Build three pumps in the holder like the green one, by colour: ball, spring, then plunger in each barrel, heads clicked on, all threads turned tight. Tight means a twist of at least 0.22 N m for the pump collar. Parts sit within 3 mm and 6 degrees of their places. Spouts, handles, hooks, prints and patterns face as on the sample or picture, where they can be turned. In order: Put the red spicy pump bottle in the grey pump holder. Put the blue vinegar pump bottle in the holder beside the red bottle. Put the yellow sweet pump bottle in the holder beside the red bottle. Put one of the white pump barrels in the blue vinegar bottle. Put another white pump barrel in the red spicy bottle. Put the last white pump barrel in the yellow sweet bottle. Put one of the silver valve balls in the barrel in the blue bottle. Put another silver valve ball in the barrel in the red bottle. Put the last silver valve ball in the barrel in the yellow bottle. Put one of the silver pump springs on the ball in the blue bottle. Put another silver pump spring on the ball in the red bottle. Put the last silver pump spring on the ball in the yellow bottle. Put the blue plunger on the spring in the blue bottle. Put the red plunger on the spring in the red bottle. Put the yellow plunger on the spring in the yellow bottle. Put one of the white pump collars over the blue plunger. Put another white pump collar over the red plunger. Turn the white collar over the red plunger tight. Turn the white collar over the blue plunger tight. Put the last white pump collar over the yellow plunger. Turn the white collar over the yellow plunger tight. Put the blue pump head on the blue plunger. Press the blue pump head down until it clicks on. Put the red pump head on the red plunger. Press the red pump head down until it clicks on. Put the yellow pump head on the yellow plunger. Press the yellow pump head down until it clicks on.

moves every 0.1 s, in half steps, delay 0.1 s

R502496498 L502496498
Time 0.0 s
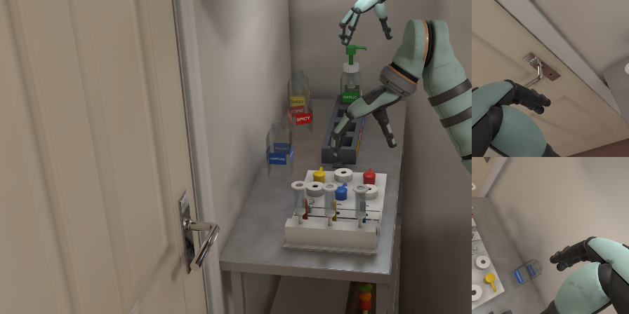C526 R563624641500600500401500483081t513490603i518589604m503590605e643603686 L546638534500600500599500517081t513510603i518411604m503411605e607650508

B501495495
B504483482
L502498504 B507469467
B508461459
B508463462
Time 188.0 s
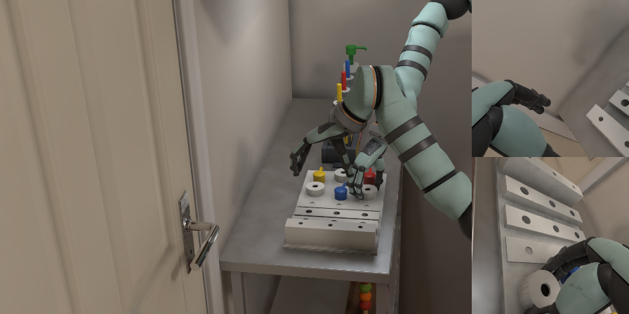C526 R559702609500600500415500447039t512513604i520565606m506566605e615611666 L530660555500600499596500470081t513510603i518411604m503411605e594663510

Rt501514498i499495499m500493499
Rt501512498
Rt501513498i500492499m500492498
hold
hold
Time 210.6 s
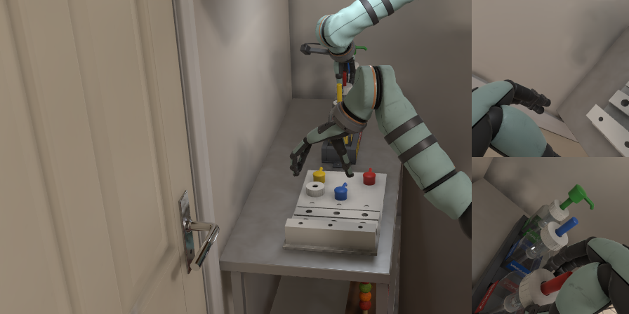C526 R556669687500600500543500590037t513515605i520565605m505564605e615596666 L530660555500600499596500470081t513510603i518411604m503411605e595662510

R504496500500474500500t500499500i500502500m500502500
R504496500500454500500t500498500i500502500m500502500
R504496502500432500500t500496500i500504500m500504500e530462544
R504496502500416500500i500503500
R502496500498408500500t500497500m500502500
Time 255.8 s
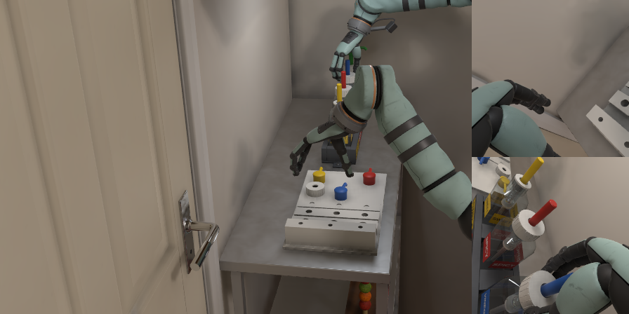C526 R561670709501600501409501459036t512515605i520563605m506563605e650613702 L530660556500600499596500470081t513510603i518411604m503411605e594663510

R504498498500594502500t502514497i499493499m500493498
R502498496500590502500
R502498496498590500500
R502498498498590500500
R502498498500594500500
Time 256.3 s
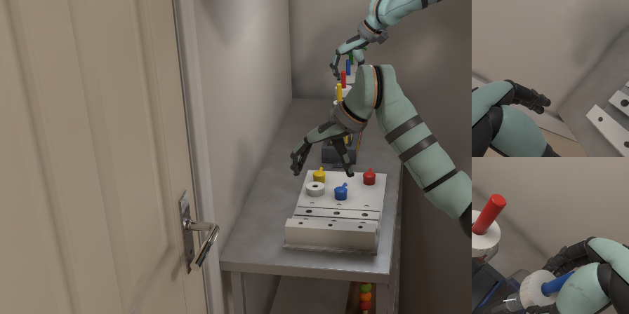C526 R561670709500600499415501552035t512516604i520563605m506563605e653602704 L530660556500600499596500470081t513510603i518411604m503411605e594662510

R502498500502602500500
R502498498502604500500e430496460
R502498498502604500500
R502498498500604498500
R502498498500606498500
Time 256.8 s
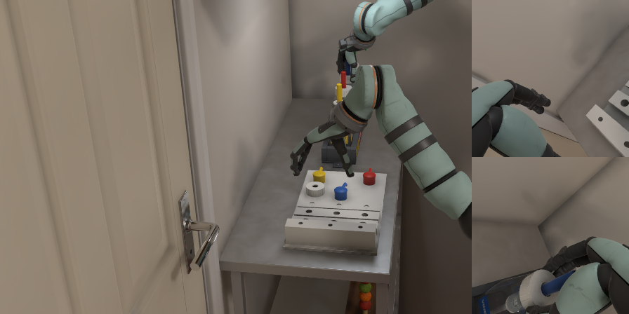C526 R561670709499600500486500599035t513515604i520563605m506563605e636601694 L530660556500600499596500470081t513510603i518411604m503411605e594663510

R504498498500600498500
R504498496500594498500
R504498496500574498500
R504496494500538498500
hold
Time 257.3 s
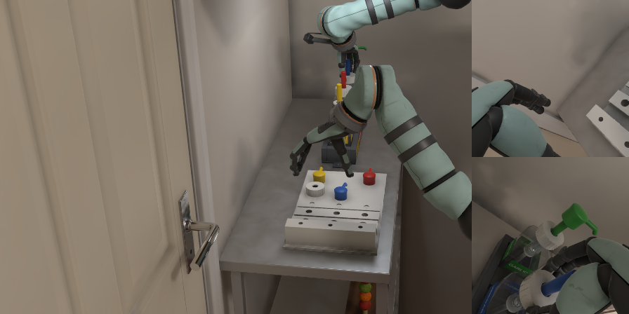C526 R561670709500600500556500583035t512515604i520563605m506563605e620609675 L530660555500600499596500470081t513510603i518411604m503411605e594663510

hold
hold
Rt501507499i499496499m500496499
R504498498500498502500t500501500i500499500m500499500
R504498498500494502500t500499500i500501500m500501500
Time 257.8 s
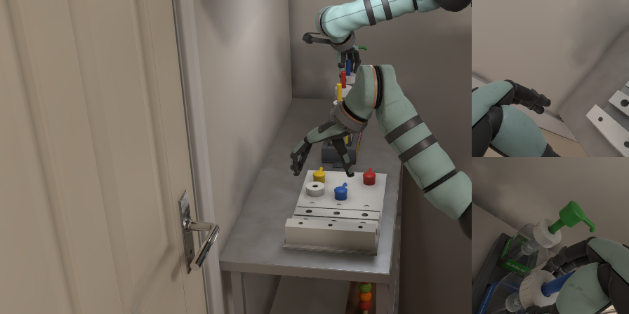C526 R561670709500600500555500584037t512514604i520564605m506564605e620609675 L530660556500600499596500470081t513510603i518411604m503411605e594663510

R504496498500488500500t500499500i500502500m500502500
R504496500500472500500t500498500i500502500m500502500
R504496500500454500500t500498500i500503500m500503500
R506496500500432500500t500496500i500504500m500504500
R504496500498414500500e560476565
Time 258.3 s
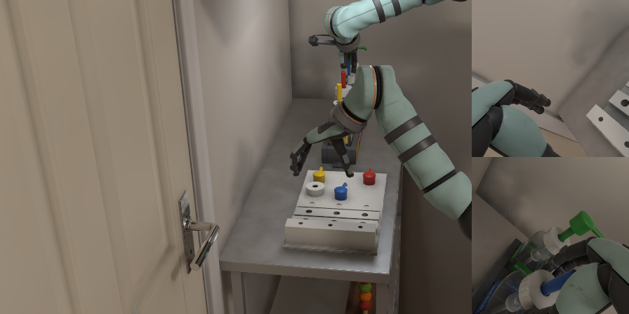C526 R561670709500600501522499598044t512511604i520567605m506568605e628604687 L530660556500600499596500470081t513510603i518411604m503411605e594663510

R504496500498406500500
R502496500500404500500
R502496500500404500500e565498548
R502498500498404500500
R500498500498406502500
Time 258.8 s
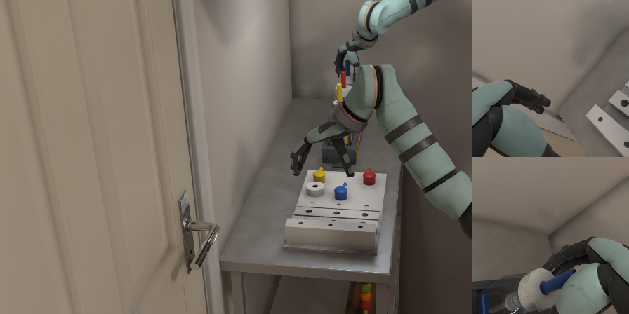C526 R561670709501600500436500577048t512509604i520569605m506569605e647601701 L530660556500600499596500470081t513510603i518411604m503411605e594663510

R500496500498406502500e543502522
R502496500498408500500
R502496500500412502500
R500496502500412502500
R498496502498412500500
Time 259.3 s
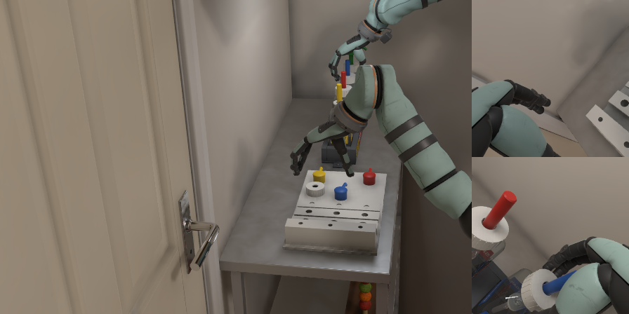C526 R561670709501600501400501492048t512509604i520569605m506569605e654605705 L531660556500600499596500470081t513510603i518411604m503411605e594662510

R498496498498408500500
R500498498500406502500
R502498496500424502500
R502498494500452502500t500502500i500499500m500499500
R504496496500476500500t500506500i500495500m500495500
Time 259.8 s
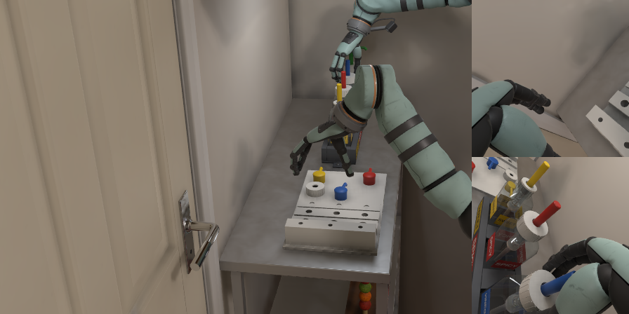C526 R561670709500600500425499434047t512509604i520569605m506569605e642616697 L530660556500600499596500470081t513510603i518411604m503411605e594662510

hold
R504496498502498500500t500505500i500495500m500495500
R502496498502500500500t500504500i500495500m500495500
R502496500500512500500t500501500i500499500m500499500
R502498500500528500500t501507499i499497499m500497499
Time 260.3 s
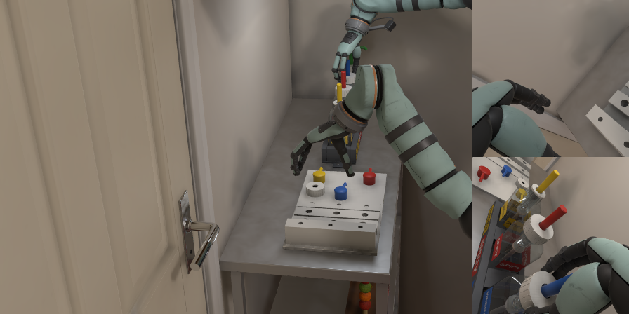C526 R561670709500600500423500436038t512513605i520564605m506564606e642616697 L530660556500600499596500470081t513510603i518411604m503411605e594662510

R502498498500552500500t501513498i499495499m499495498
R504498498500574500500t502515497i499494499m499493498e558466537
R504498498500586500500t502516497i499493499m499492498
R504498498500588500500i499492499m500492498
R502498498500588500500t501515497
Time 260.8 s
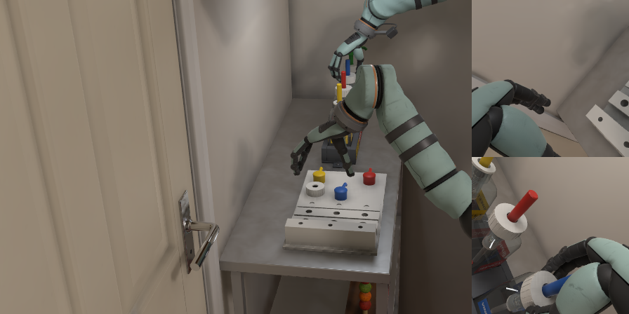C526 R561670709501600500400501504035t513515604i520563605m505564605e654605705 L531660556500600499596500470081t513510603i518411604m503411605e595662510

R502498498500588500500
R502498498500588500500
R502498500500590502500
R502498500502590502500
R502498500502588500500
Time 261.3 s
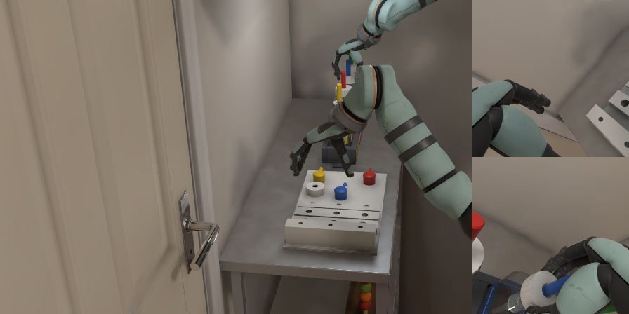C526 R561670709499600500436500577035t512515604i520563605m505564605e647599701 L530660556500600499596500470081t513510603i518411604m503411605e594662510

R502496500500562498500
R502498498500528498500
hold
hold
R504496500500514500500
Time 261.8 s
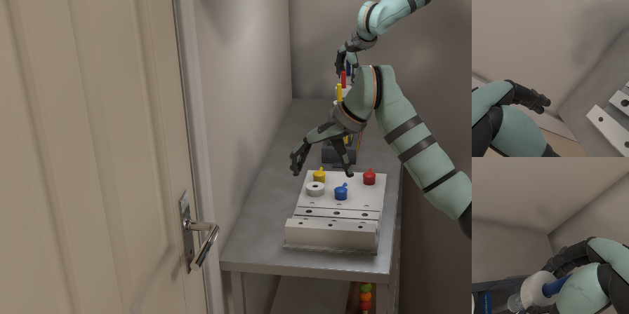C526 R561670709500600500455500589035t512515604i520563605m505564605e642599698 L530660556500600499596500470081t513510603i518411604m503411605e595662510

R504498500500532500500t502522495i499489498m500488497
R502498498500540500500t503526493i499487497m499486496
R502498498500542500500t503527492i498486497
R502498498500526500500m499486496
Ri498487497
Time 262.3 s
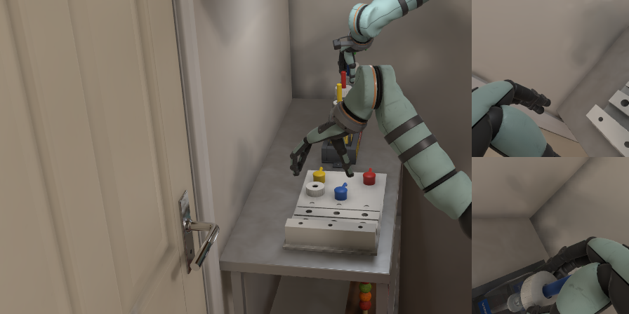C526 R561670709500600500482500598034t512516604i520562605m505563605e636600694 L530660556500600499596500470081t513510603i518411604m503411605e594662510

hold
hold
R502498500500516500500e483500485
R502498498500532500500
R502498498500536500500
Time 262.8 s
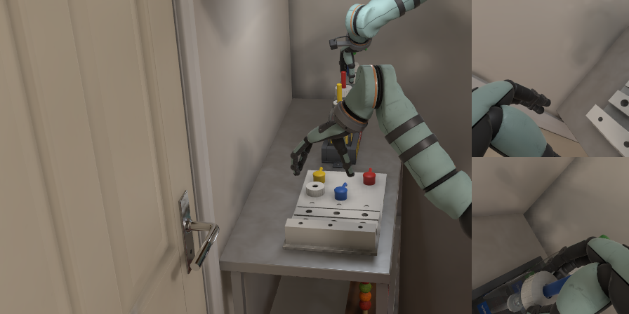C526 R561670709499600500494500600034t511516604i520562605m505564605e633599691 L531660556500600499596500470081t513510603i518411604m503411605e594663510

R502498498500532498500
R502498498500520498500
hold
hold
R504496500500512502500t506527492
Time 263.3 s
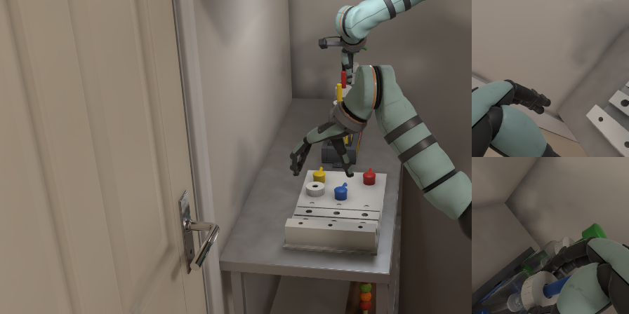C526 R561670709500600500511500599034t510516604i520562605m505564605e630601688 L530660556500600499596500470081t513510603i518411604m503411605e594663510

R504496500500524502500
R504498498500526500500
R502498498500524498500
R504498498500516500500t510527492m499485495
hold
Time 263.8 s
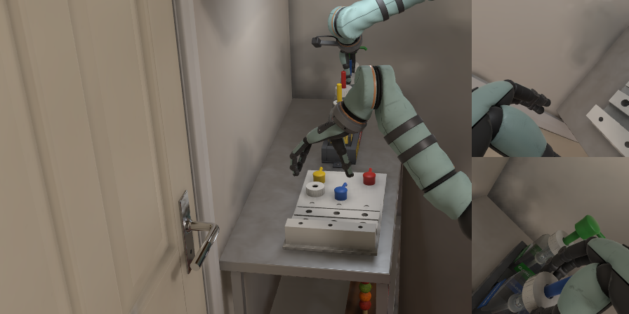C526 R561670709500600500529500596034t507517604i521561605m505564605e626602684 L530660556500600499596500470081t513510603i518411604m503411605e594663510

hold
hold
hold
R502496500500518500500
R504496500500530500500
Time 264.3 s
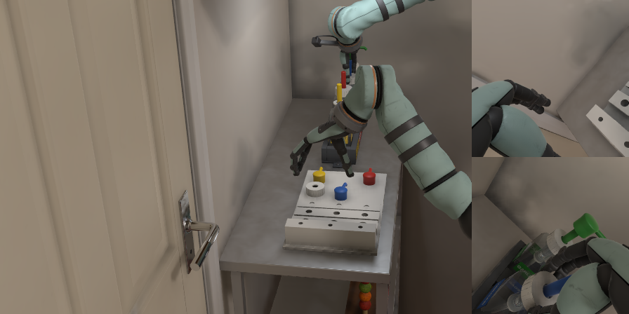C526 R561670709500600500537500593034t509516604i521561605m505564605e625603683 L530660556500600499596500470081t513510603i518411604m503411605e594663510

R504498498500522500500t510527492i497487497
hold
Rt513527492i497487497
hold
Rt511521495i498490498m500489497
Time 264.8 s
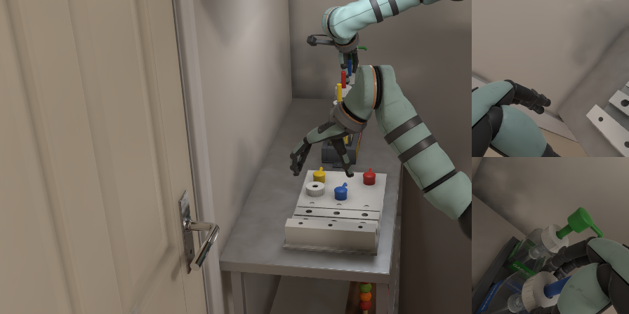C526 R561670709500600500542500591034t508516604i521561605m505564605e623604680 L530660556500600499596500470081t513510603i518411604m503411605e595663510

Rt504507499i499497499m500496499
Rt500499500i500501500m500501500
Rt500499500i499501500
R504496498t500499500i499502500m500502500
Rt501498500i500502500m500502500
Rt501494500i500505500m500505500
Rt503493500i499508500m500506500
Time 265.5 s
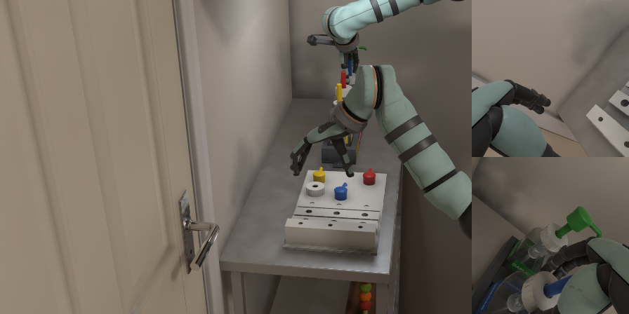C526 R561670709500600500543500590040t507513604i521565605m505567605e623604680 L530660556500600499596500470081t513510603i518411604m503411605e594663510

Rt504495500i499506500m500504500
Rt504498500i499502500m500501500
hold
hold
Rt501500500
